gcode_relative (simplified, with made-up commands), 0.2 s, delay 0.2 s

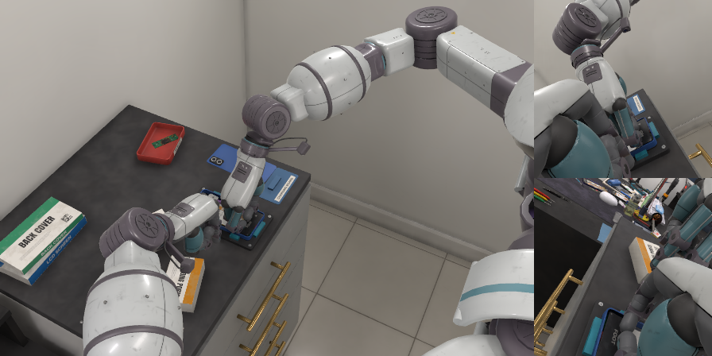R 632 -40 919, 0 2 -100, 11 99 2, 0, tips 25 50 130, 28 71 136, 9 56 78. L 644 67 978, -9 -28 -96, -3 96 -28, 0, tips 30 -55 100, 26 -60 154, 8 -54 93. Base. Camera 218 628 1911, 32 -60 -73, -88 -47 0

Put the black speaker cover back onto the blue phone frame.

T1 G91 G1 X0.0 Y0.0 Z0.0 A0.0 B0.0 C0.0 S14.2
T1 M100 (thumb) -0.1 -6.2 1.1
T1 M100 (index) -0.9 8.5 0.5
T1 M100 (middle) 0.0 -1.0 6.2
